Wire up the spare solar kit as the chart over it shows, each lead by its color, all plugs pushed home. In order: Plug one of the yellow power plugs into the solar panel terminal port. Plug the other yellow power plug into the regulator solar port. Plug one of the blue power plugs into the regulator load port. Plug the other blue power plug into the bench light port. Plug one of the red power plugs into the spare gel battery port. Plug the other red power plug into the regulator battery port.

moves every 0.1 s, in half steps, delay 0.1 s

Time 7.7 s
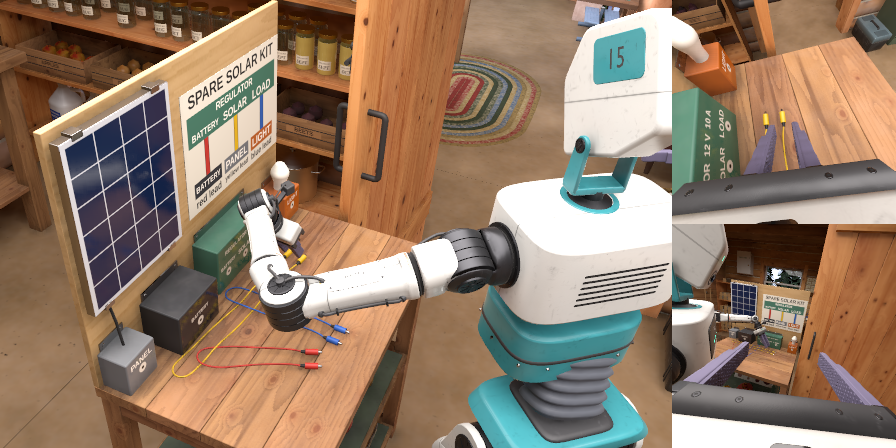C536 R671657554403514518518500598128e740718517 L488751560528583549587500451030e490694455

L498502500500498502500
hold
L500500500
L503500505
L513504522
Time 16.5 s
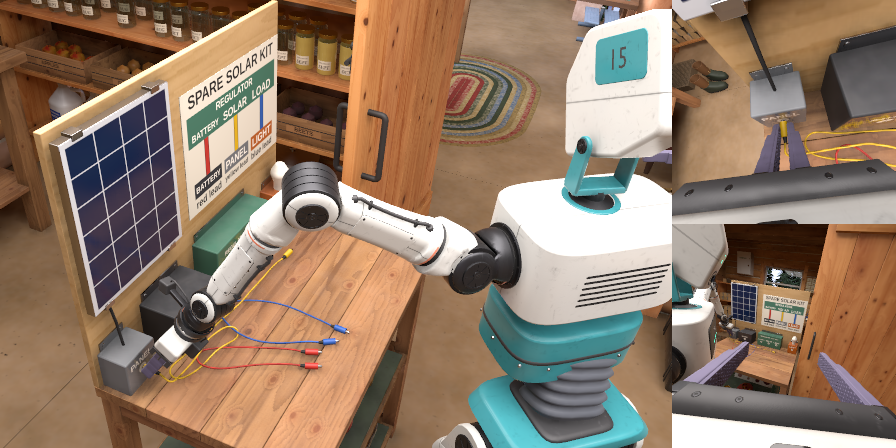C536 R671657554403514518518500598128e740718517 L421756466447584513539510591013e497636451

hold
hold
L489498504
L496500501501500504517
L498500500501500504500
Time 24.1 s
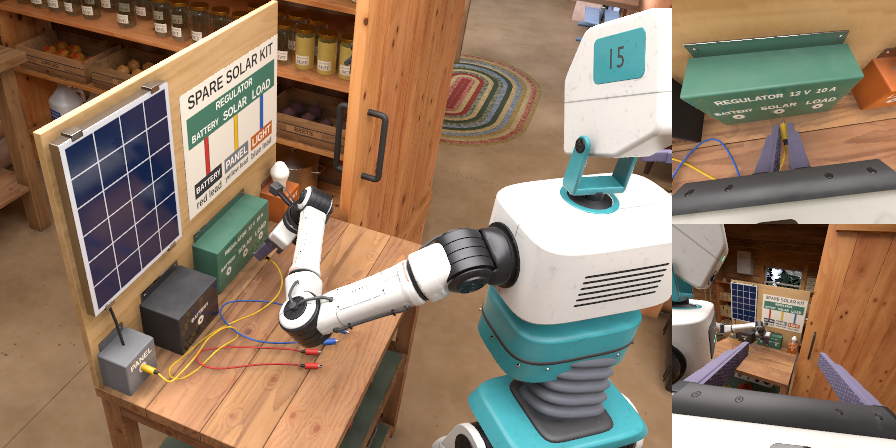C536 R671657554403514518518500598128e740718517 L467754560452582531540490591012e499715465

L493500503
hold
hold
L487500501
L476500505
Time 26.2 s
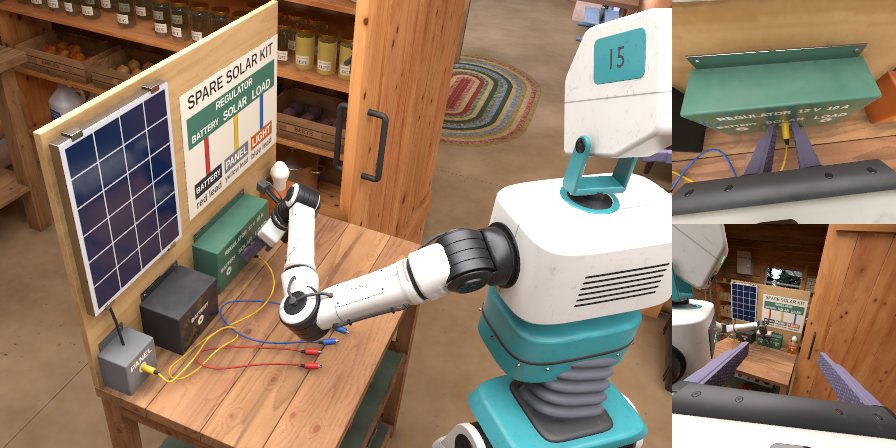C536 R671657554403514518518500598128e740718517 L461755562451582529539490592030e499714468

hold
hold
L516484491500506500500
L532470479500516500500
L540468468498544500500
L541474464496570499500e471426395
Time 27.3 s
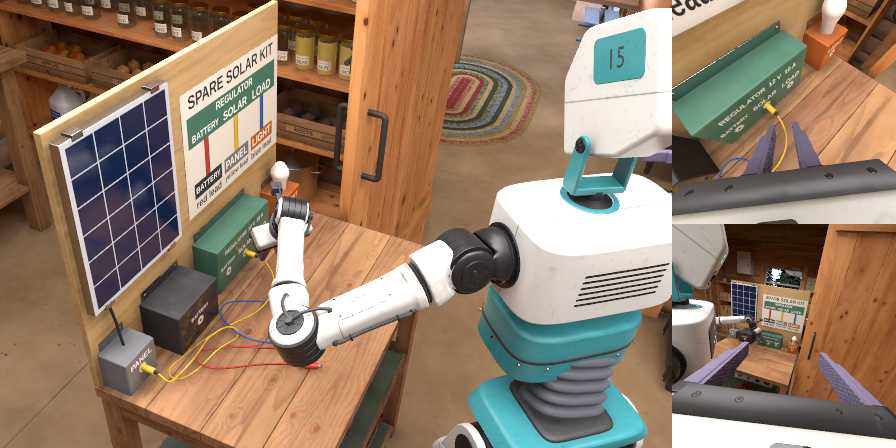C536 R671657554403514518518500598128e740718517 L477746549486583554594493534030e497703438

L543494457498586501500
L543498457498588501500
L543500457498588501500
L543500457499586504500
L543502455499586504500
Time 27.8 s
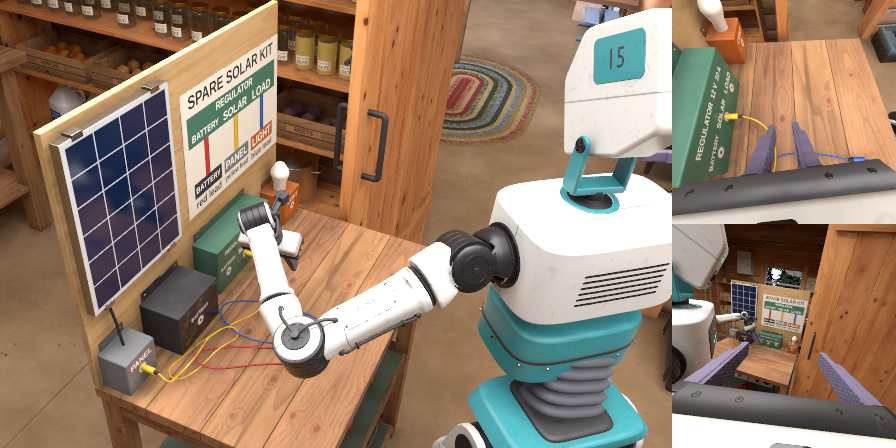C536 R671657554403514518518500598128e740718517 L488744537528584547589496455030e496700437

L543504455500586502500
L541506454500586502500
L541508454501586502500e477458536
L539510454501586502500e485480540
L539514456501584502500e494514542
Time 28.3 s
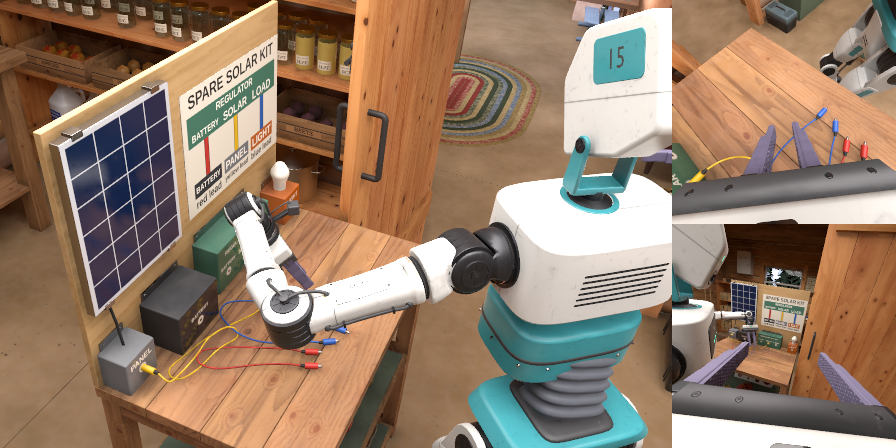C536 R671658554403514518518500598128e740718517 L500746525551585513528498404030e491691446

L536518459501580502500e499524541
L532520466502572500500e498514534
L525518473502560500500e496500528
L519516480502544500500e496496518
L511510488502524500500e498498510
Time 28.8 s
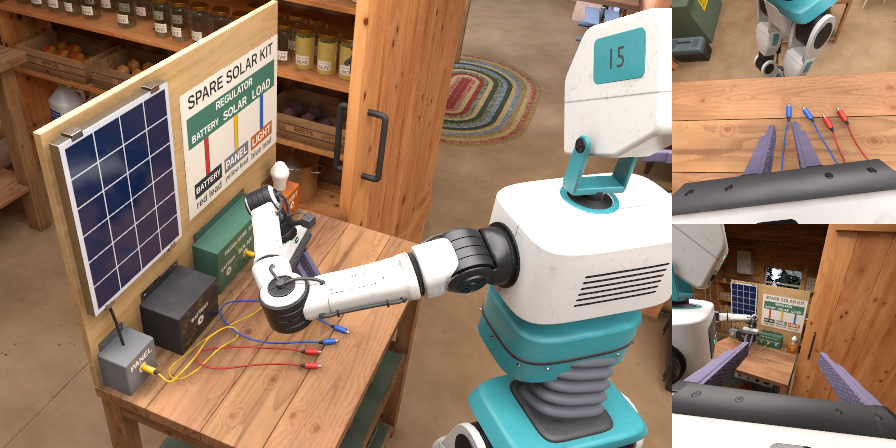C536 R671658554403514518518500598128e740718517 L507750516549586483467500406030e490694454

L503506495500510500500e499498504
hold
hold
L504500499
L518504492
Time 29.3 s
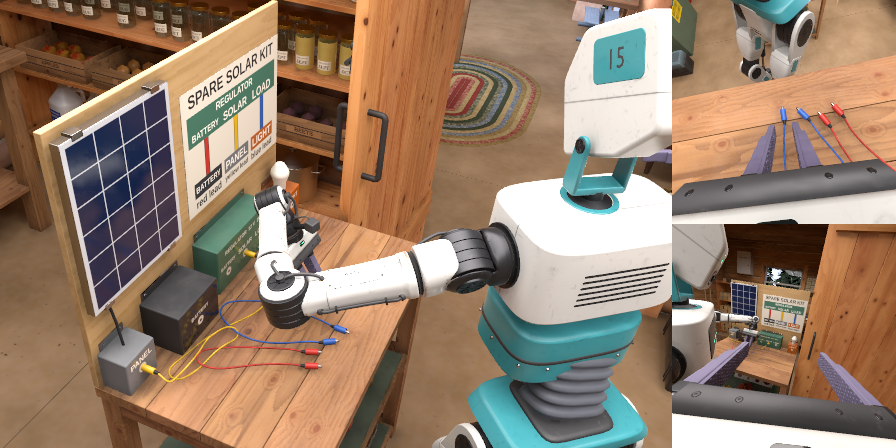C536 R671657554403514518518500598128e740718517 L509752514546586477456500410030e490693455

L532510485
L537522480
L535534481
L525544487
L514550493
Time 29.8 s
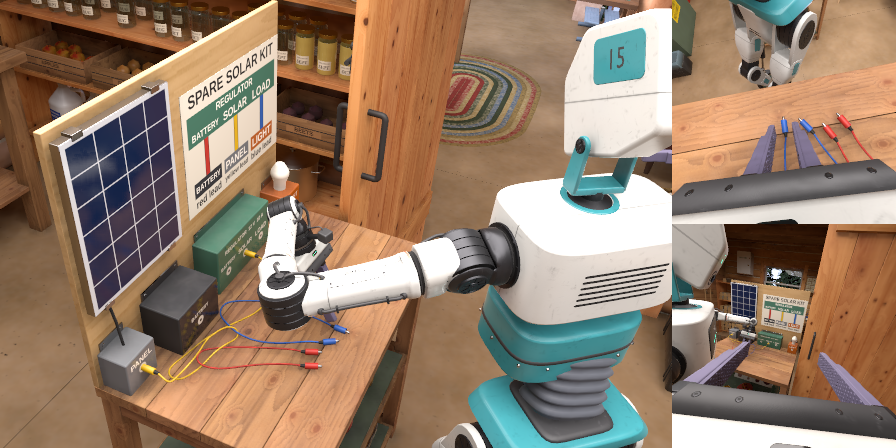C536 R671657554403514518518500598128e740718517 L516757510546586477456500410030e489690451

L507540497
L502526499
L500512500
hold
hold
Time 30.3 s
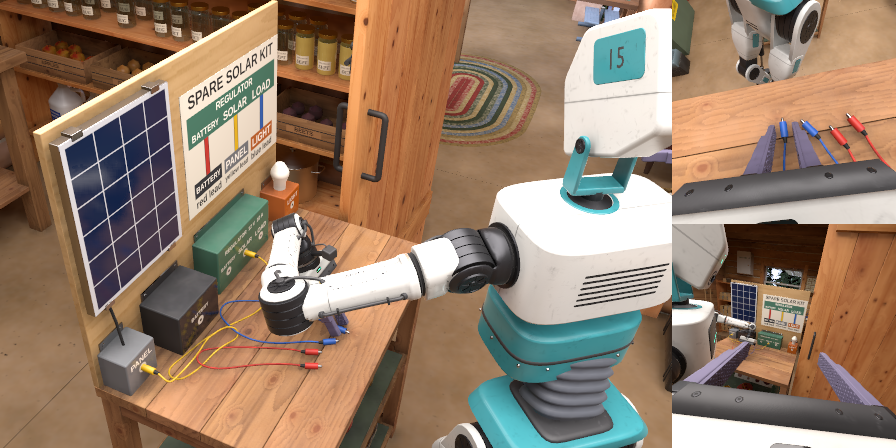C536 R671657554403514518518500598128e740718517 L518766509546586478456500410030e490693451

L500500500500500500470
hold
hold
hold
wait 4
L497480505500496500500
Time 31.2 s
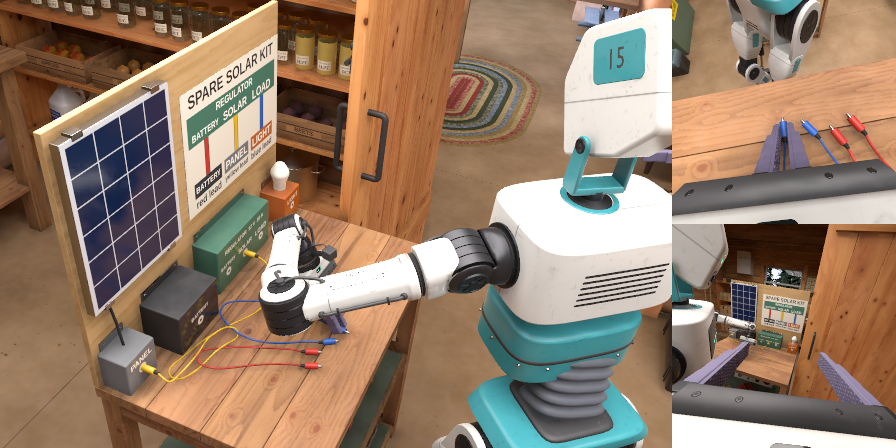C536 R671657554403514518518500598128e740718517 L518766509546586477456500410013e490693451

L493458513500486500500
L485450529498456501500
L475452546496426501500
L468460560496414499500
L466470568498412500500
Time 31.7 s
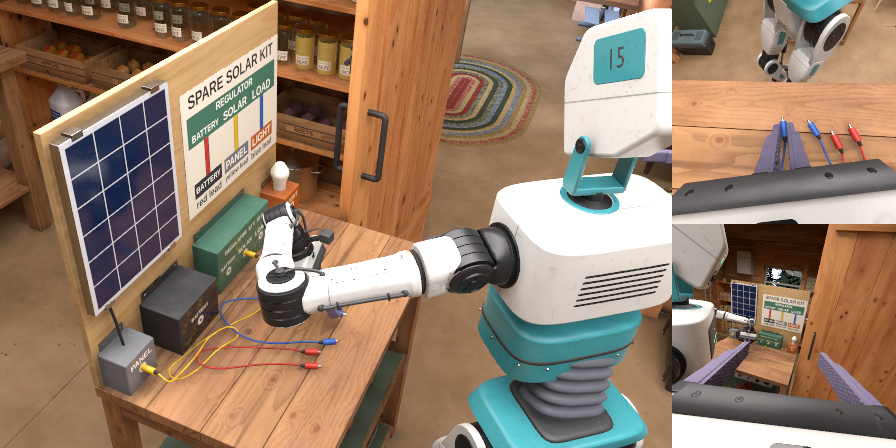C536 R671657554403514518518500598128e740718517 L515756515550586491486498401013e489684448

L465480570498412500500
L463486570499412498500
L461492571499412498500
L461496571497412497500
L463498570499412498500
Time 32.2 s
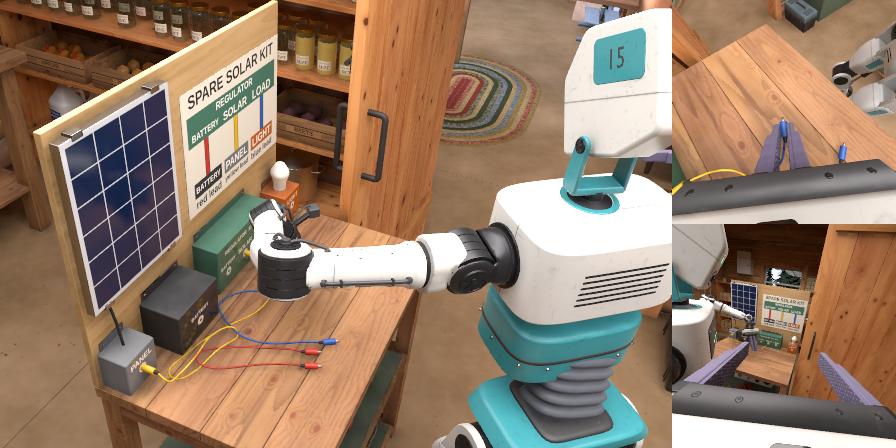C536 R671657554403514518518500598128e740718517 L506750534542586530564495423013e489667445

L464500568499416498500
L470502559500428498500e497504514
L477506548500442498500e496532509
L478504540500448498500e500596492
L471504545500440498500e508646500
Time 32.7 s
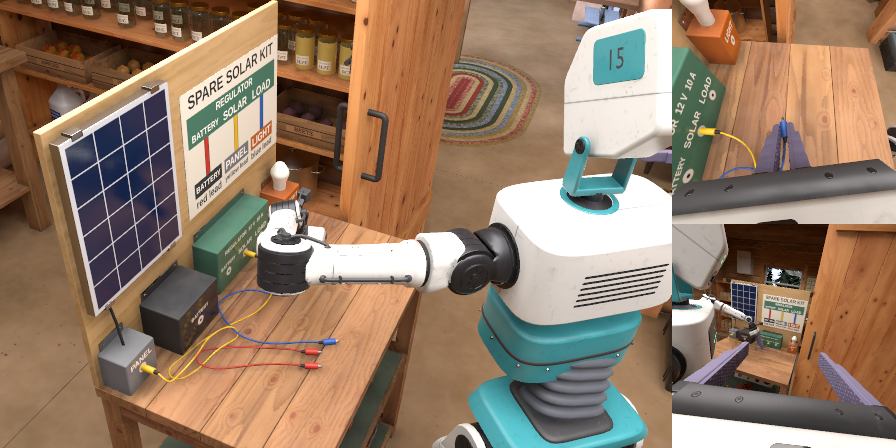C536 R671658554403514518518500598128e740718517 L497751551516586549598492484013e489668446

L459508554500426498500e517648533
L458510566500418498500
L456512566500412498500
L457510564502412499500e531584608
L456510558502416500500
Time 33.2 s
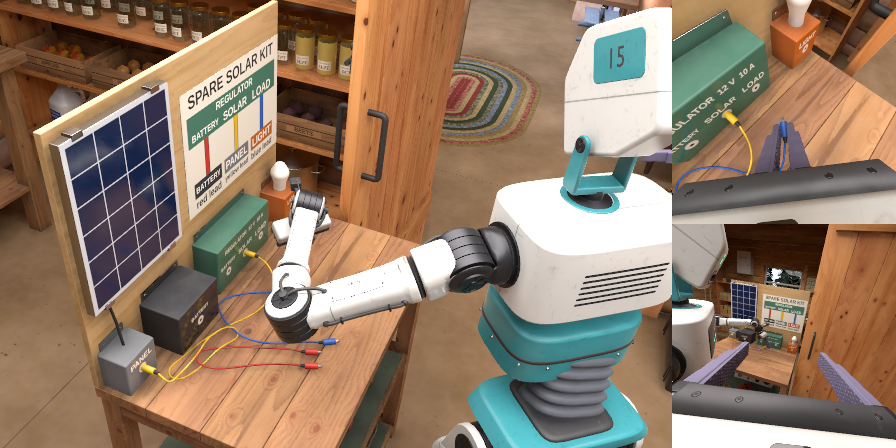C536 R671657554403514518518500598128e740718517 L486753567480585548581488557013e495708464

L456510547502426500500
L459512536502440500500
L466510525502458500500
L478506513
L488502506500496502500
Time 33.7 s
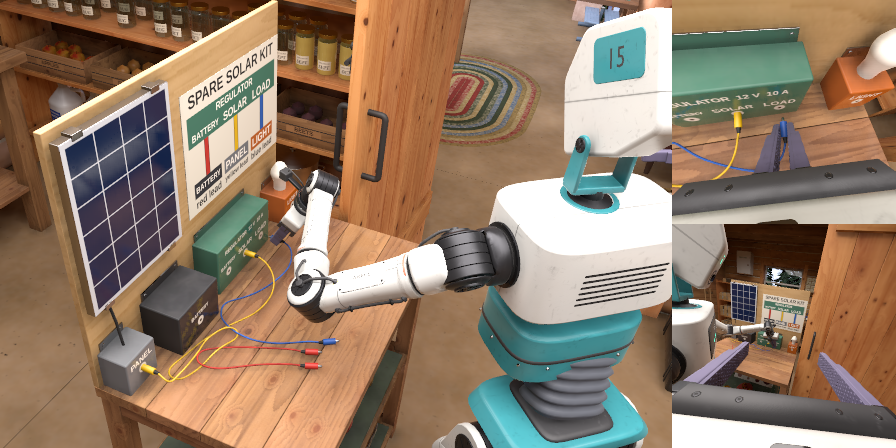C536 R671657554403514518518500598128e740718517 L476756578458585532541486590013e502715483

hold
L498500500500500500500
L500500500
hold
hold
L492502500
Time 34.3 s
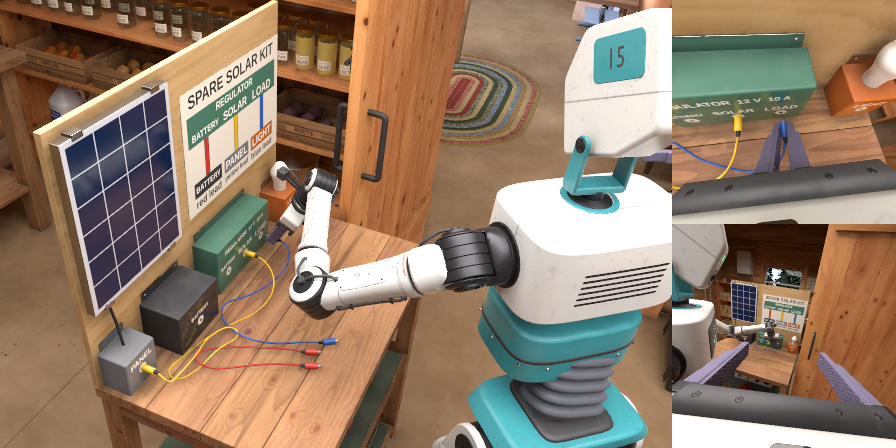C536 R671657554403514518518500598128e740718517 L475756578457585531539486591013e503715484

L483502502
L481500504
L485498505
L484498507
L480498508
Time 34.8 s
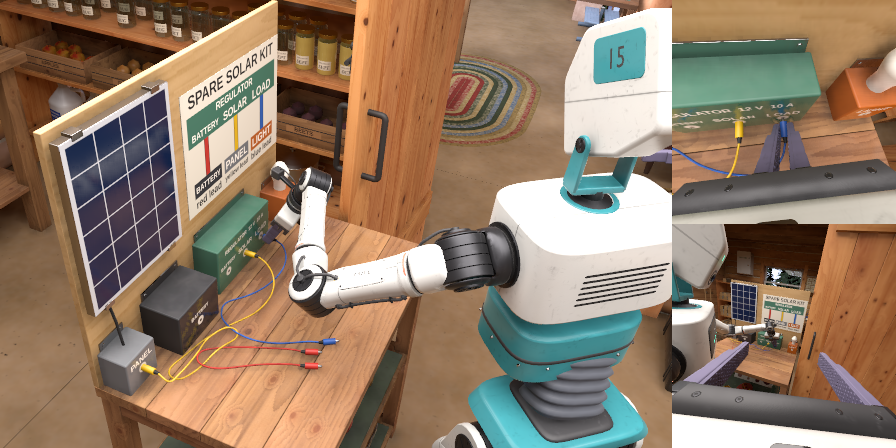C536 R671657554403514518518500598128e740718517 L471756579458585531539486591013e502714485

L475498509
L473496510
hold
L482496506
hold
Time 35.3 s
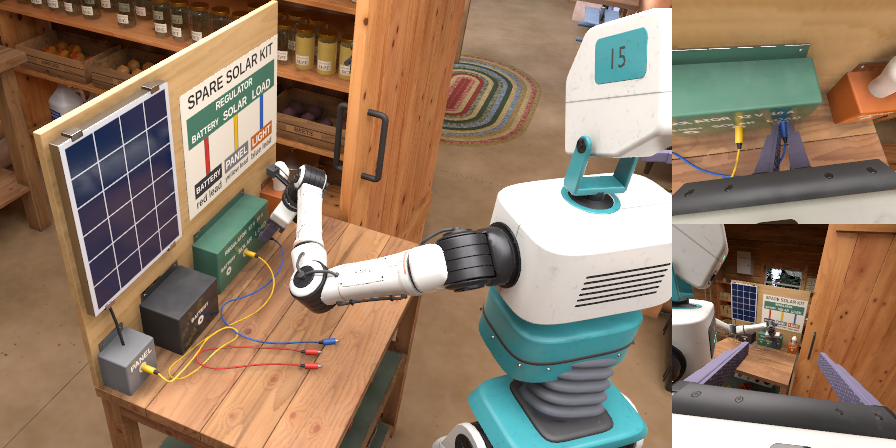C536 R671657554403514518518500598128e740718517 L470756580459586530539486591013e503714486

hold
L489498504
L496500499503500505517
L498502500
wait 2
L500500500
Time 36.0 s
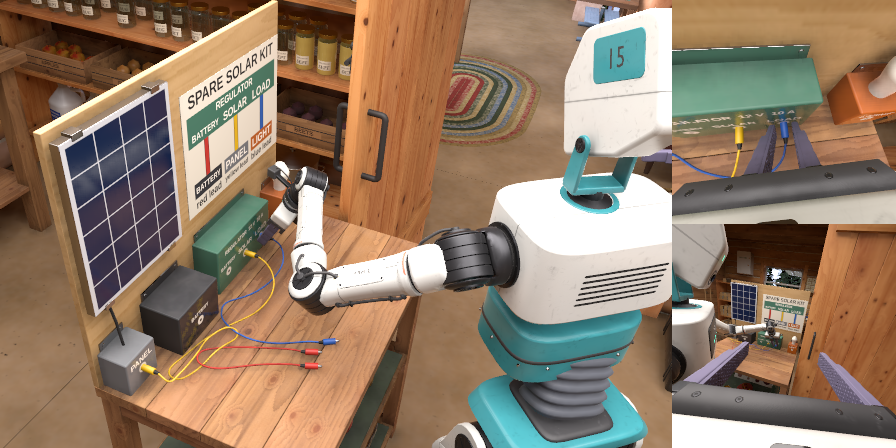C536 R671657554403514518518500598128e740718517 L469756580458585531539486591030e502714485

hold
hold
L514484485500504500500
L530468470500512500500
L536464449498538501500
L538470433496564501500
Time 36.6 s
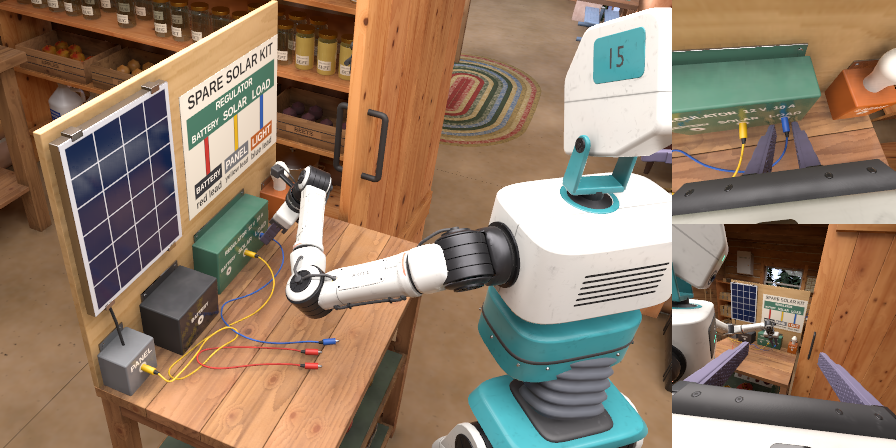C536 R671657554403514518518500598128e740718517 L474752576460585535546486588030e498712476

L536476422498576501500
L536482422498574501500
L530486441498558501500
L519490461498540500500
L513496470498532500500
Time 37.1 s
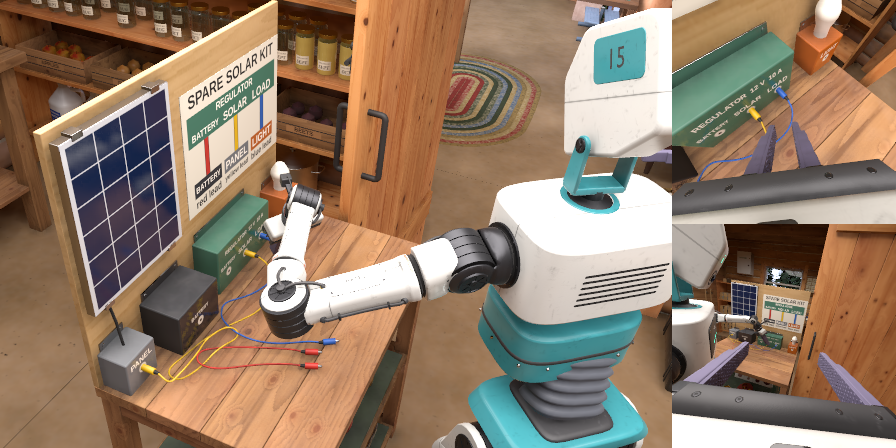C536 R671657554403514517518500598128e740718517 L481747558481585550586490550030e490692450

L515496471498530500500e494334490
L517496469500530500500e505332505
L515494462500536502500e516380500
L514494450500544502500
L516496440500550502500
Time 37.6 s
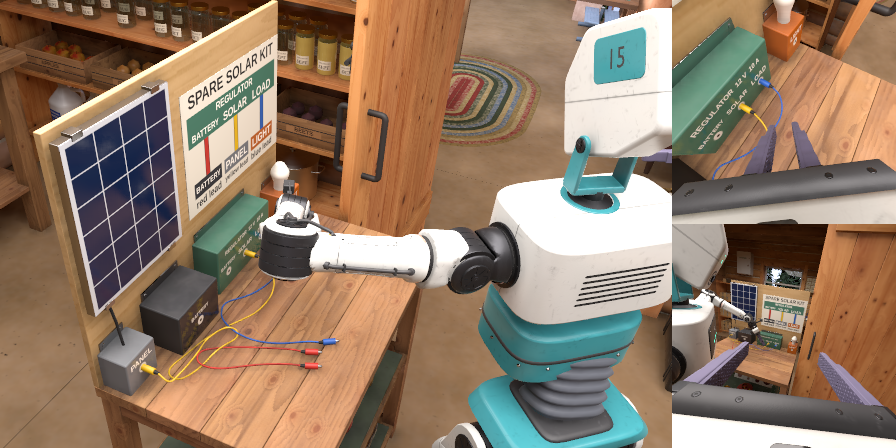C536 R671657554403514518518500598128e740718517 L486746550496585552597491521030e490656446

L520498439500556502500
L525500436500560502500
L528502431500566502500
L528502422501572502500
L530504416501576502500
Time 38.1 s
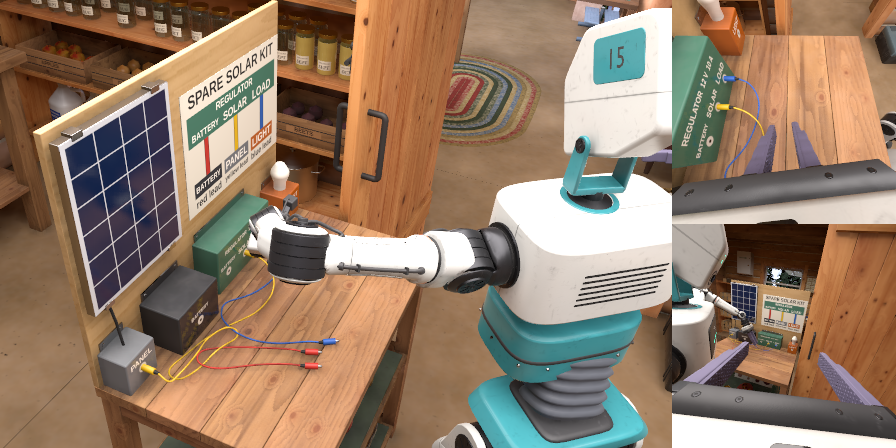C536 R671657554403514518518500598128e740718517 L492745530524585547593495463030e495653434

L530508415501580502500
L530512415501580502500
L530516416501576502500
L526520422501572502500
L524522434502562500500
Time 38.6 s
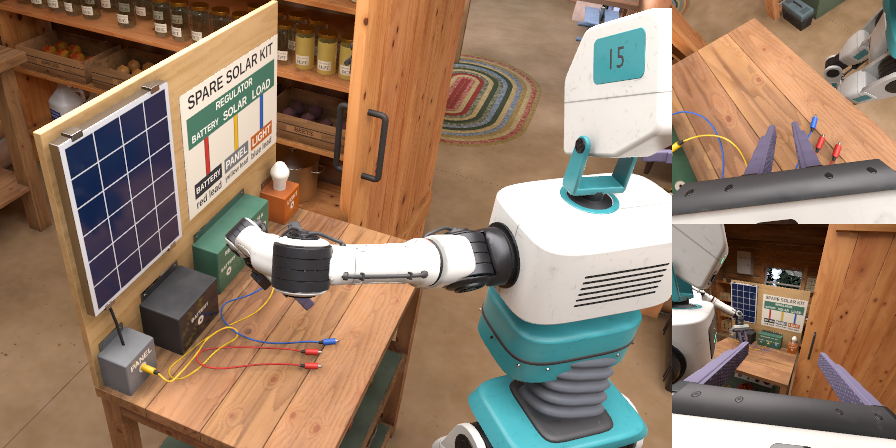C536 R671657554403514518518500598128e740718517 L498747509545585526552499414030e496654432

L518520451502548500500
L509514469500532500500
L506508485498516500500
L501504494
L500502498500502500500
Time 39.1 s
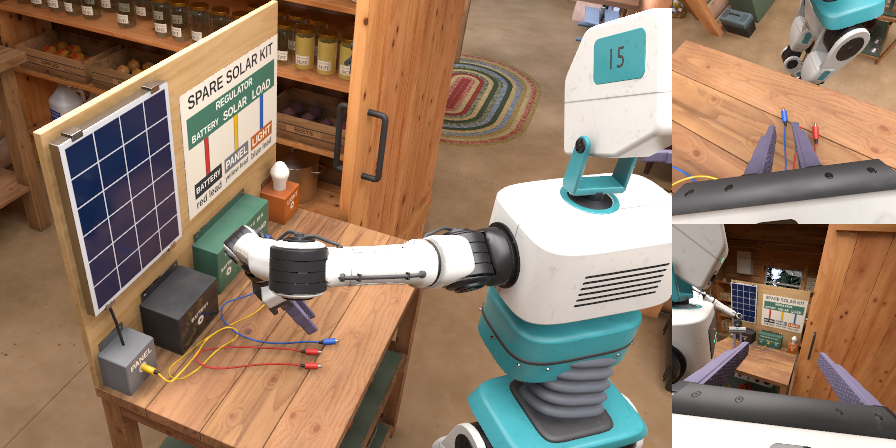C536 R671657554403514518518500598128e740718517 L502751498552585508516500401030e494657433

hold
hold
L518504502
L537510507
L541524507
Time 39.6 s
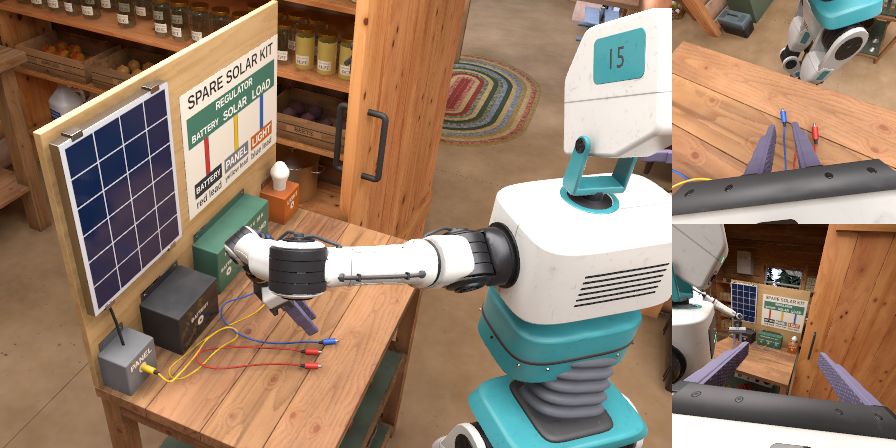C536 R671657554403514518518500598128e740718517 L505752498552585508515500401030e495657433

L536536506
L526546504
L516548504500500502500
L508538502
L502526500
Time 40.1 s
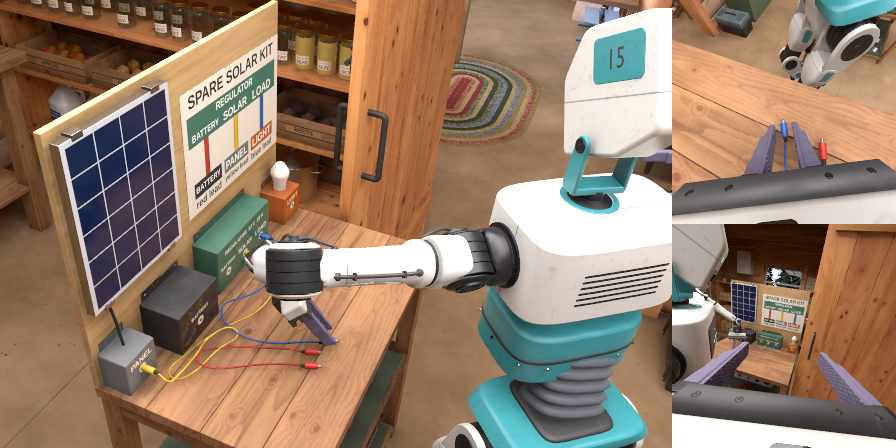C536 R671657554403514518518500598128e740718517 L512762499552585508515500401030e493660436

hold
hold
L500500500
L500500500500500500470
hold
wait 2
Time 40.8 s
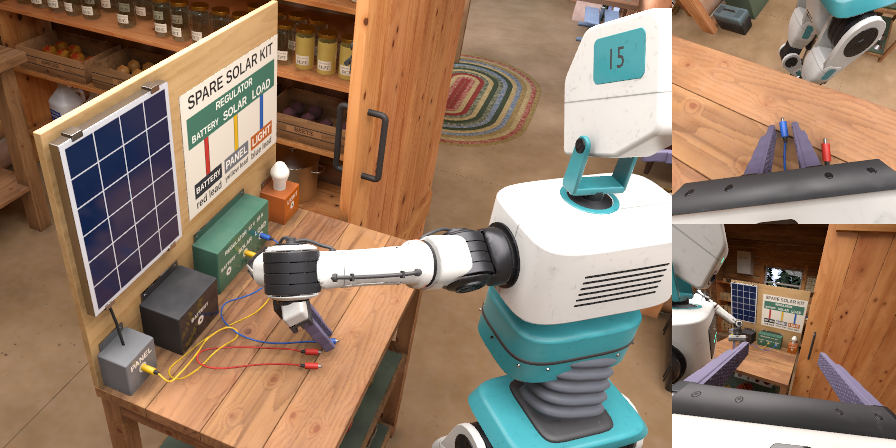C536 R671657554403514518518500598128e740718517 L512765499551585508515500401030e492662437

hold
hold
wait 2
L499478506500496500500
L498452516500488500500
L493430539498466500500
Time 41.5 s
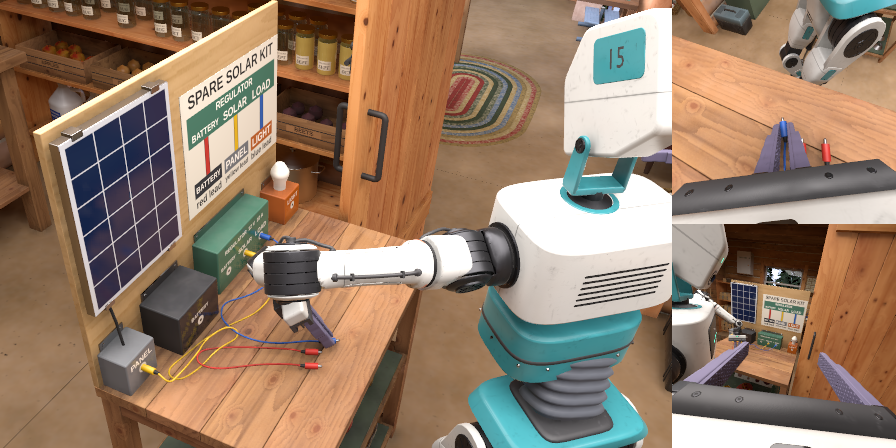C536 R671657554403514518518500598128e740718517 L512762500551586509517500401013e493659435

L489420567497444497500
L486426589495432497500
L485438601497430497500
L485452609497430497500
L484460613499428496500
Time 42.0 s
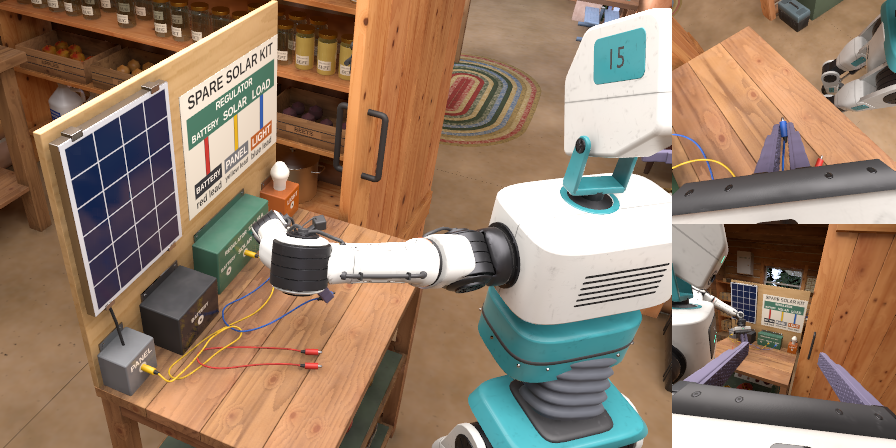C536 R671657554403514518518500598128e740718517 L509745519543586529561496421013e495654433

L487472612499430496500
L487480608499434496500e477552538
L489488608499436496500e473592547
L487492610501436496500e477634563
L484500613500432498500e490656588
